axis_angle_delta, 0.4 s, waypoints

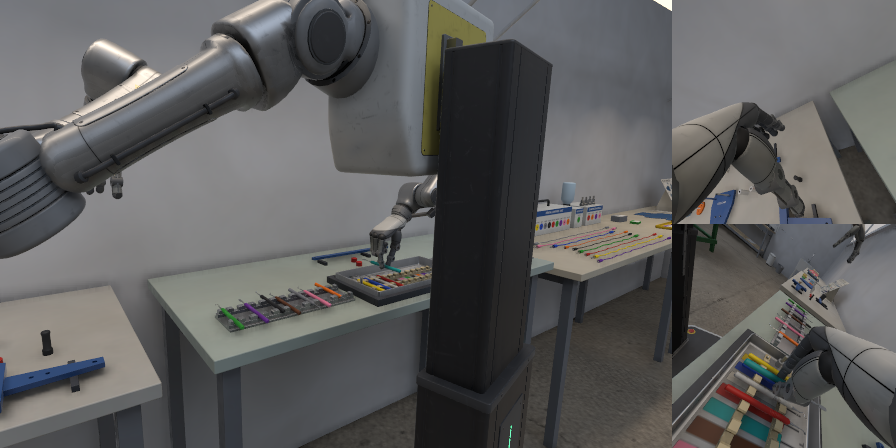R 297 -334 925, 1 8 -100, 26 96 8, 0, tips 17 38 134, 18 61 136, 7 47 72, -11 45 64. L 501 336 1175, 0 0 -100, -100 0 0, 104, tips 9 10 133, 25 -112 135, 6 -113 135, -11 -113 131. Base. Camera -341 658 1261, 63 -75 -18, -77 -64 2

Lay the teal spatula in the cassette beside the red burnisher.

right position: -1.3 -4.9 -2.9; rotation: -0.02 1.00 0.03 0.6; thumb: 0.0 0.6 -0.2; index: 0.1 -0.5 -0.2; middle: 0.0 0.0 0.0; ring: 0.0 0.0 0.0
left position: 0.0 0.0 0.0
base: 0.0 0.0 0.0
